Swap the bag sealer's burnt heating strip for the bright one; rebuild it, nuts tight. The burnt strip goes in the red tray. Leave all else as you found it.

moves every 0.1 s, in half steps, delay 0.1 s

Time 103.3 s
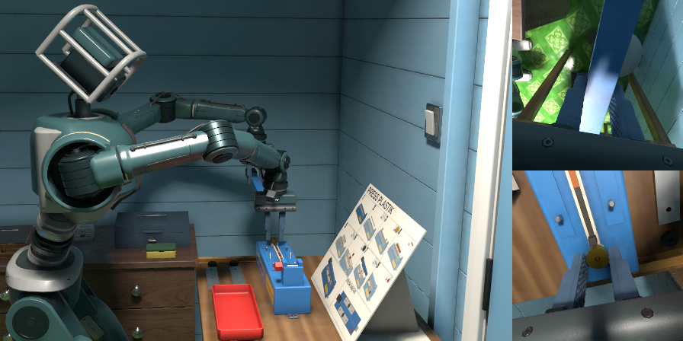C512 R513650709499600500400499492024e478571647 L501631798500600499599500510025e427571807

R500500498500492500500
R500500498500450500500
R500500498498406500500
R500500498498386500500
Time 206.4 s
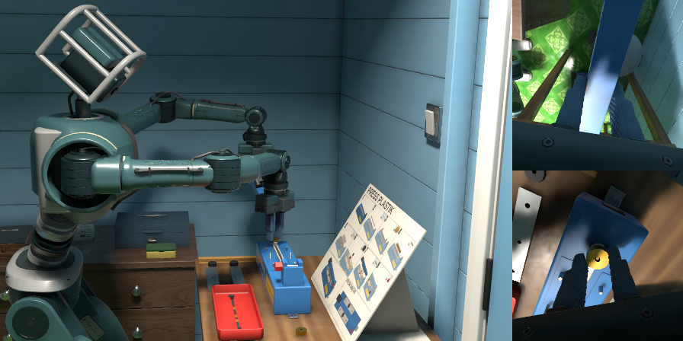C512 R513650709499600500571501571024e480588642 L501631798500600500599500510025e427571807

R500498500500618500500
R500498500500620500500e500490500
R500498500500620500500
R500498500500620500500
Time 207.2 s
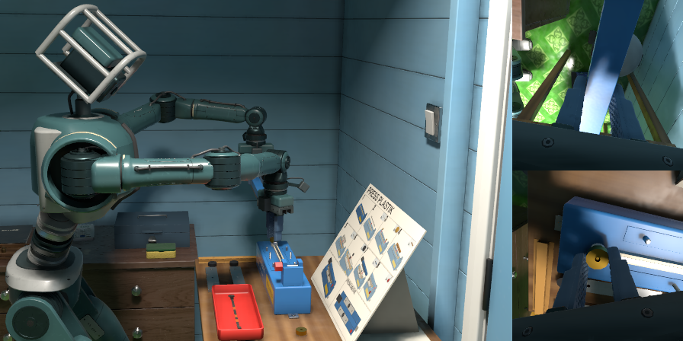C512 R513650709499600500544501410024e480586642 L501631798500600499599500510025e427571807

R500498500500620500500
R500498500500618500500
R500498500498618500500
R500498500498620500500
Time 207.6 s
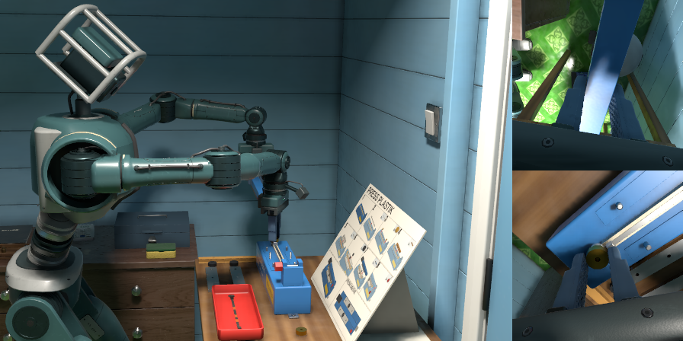C512 R513650709499600500468500405024e480586642 L501631798500600499599500510025e427571807

R500498498500620500500
R500498498500620500500
R500498498500610500500
R500498500498568500500
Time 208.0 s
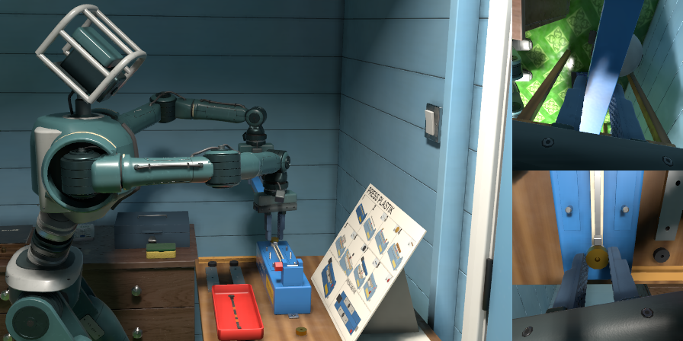C512 R513650709499600500406499467024e480585642 L501631798500600499599500510025e427571807

R500498500498524500500
hold
hold
R500498498500452500510
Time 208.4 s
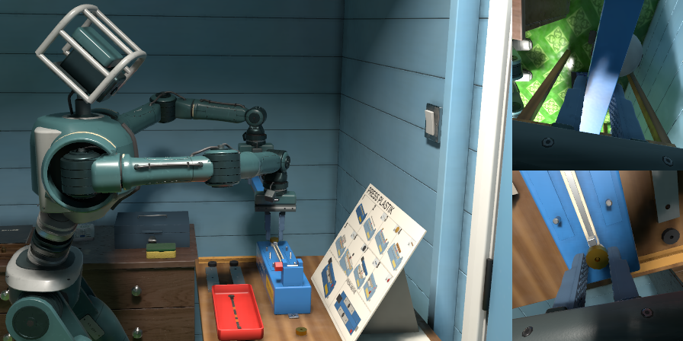C512 R513650709499600500400499497024e480585642 L501631798500600499599500510025e427571807

R500498498500404500500
R500500500500388500500
R500502500500388500500
R500500500500386502500
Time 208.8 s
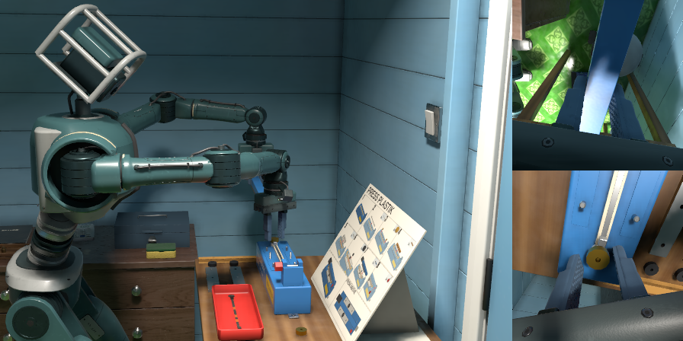C512 R513650709499600500423499436034e480585642 L501631798500600499599500510025e427571807

R498500500500386502500
R498500500500388500500
R500500500500386500500
R500500500500386500500
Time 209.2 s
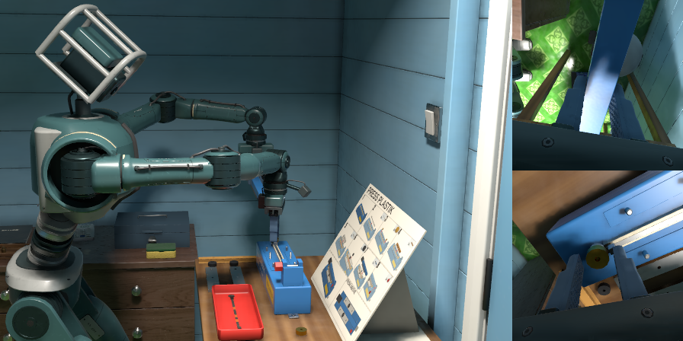C512 R513650709499600500498500400034e480586642 L501631798500600499599500510025e427571807

R500500500500386500500
R500500498500386500500
R500500498500388500500
R500500500500386502500
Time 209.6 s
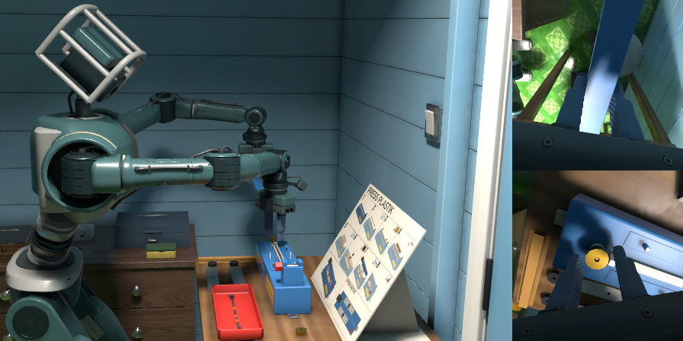C512 R513650709499600499574500433034e480587642 L501631798500600499599500510025e427571807

R500500500500386502500
R500500500500386500500
R500498500502386500500
R500498500500388500500
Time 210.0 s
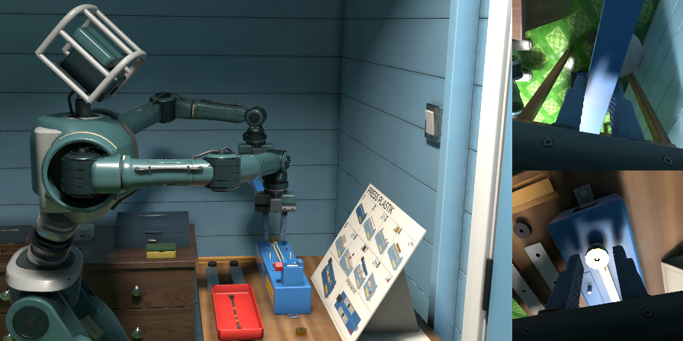C512 R513650709499600500599501512034e480587642 L501631798500600499599500510025e427571807

R500500500500388500500
R500500500500386500500
R500500500500386500500
R500500500500386500500
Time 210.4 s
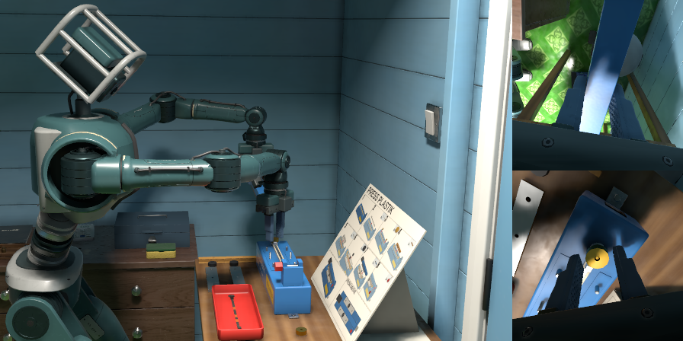C512 R513650709499600500556501583034e480588642 L501631798500600499599500510025e427571807

R498500500500388500500
R500498500500388500500
R500498500500386500500
R500500500500386500500
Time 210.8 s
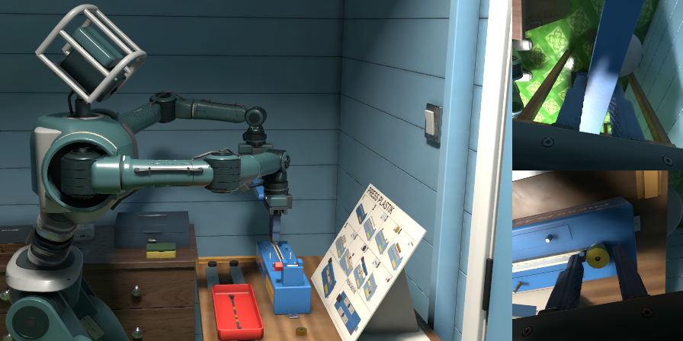C512 R513650709499600500475500597034e480588641 L501631798500600499599500510025e427571807

R500500500498402500466
R500500500498484500500
R500500500500562500500
R500500498500562500500
